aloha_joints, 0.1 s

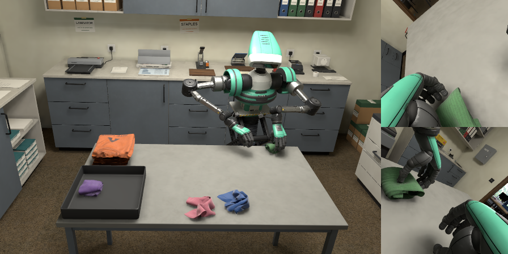R joints 18 90 -28 126 78 -17 0, 474 -236 60, 28 21 -94, 75 57 35, 26, tips 15 27 124, 21 67 125, 4 67 125, -13 68 121, -27 70 110. L joints 79 15 -79 98 41 -89 74, 501 -67 47, -9 0 -100, -99 7 9, 58, tips 15 -10 125, 21 -83 125, 4 -83 125, -13 -83 122, -28 -86 109. Torso joints 216. Base. Camera 2064 -1026 1012, -87 23 -44, 24 97 3
[1.376, 0.267, -1.380, 1.708, 0.711, -1.550, 1.286, 0.60, 0.015, -0.010, 0.125, 0.021, -0.083, 0.125, 0.004, -0.083, 0.125, -0.013, -0.083, 0.122, -0.028, -0.086, 0.109, 0.312, 1.578, -0.497, 2.194, 1.362, -0.290, 0.003, 0.27, 0.015, 0.027, 0.124, 0.021, 0.067, 0.125, 0.004, 0.067, 0.125, -0.013, 0.068, 0.121, -0.027, 0.070, 0.110, 0.216, 0.000, 0.000, 0.000]

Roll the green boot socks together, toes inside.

[1.388, 0.299, -1.435, 1.796, 0.604, -1.531, 1.359, 0.59, 0.015, -0.012, 0.124, 0.021, -0.083, 0.125, 0.004, -0.082, 0.125, -0.013, -0.084, 0.122, -0.028, -0.086, 0.109, 0.311, 1.574, -0.498, 2.191, 1.362, -0.291, 0.001, 0.27, 0.015, 0.027, 0.124, 0.021, 0.067, 0.125, 0.004, 0.067, 0.125, -0.013, 0.068, 0.121, -0.027, 0.070, 0.110, 0.216, 0.000, 0.000, 0.000]
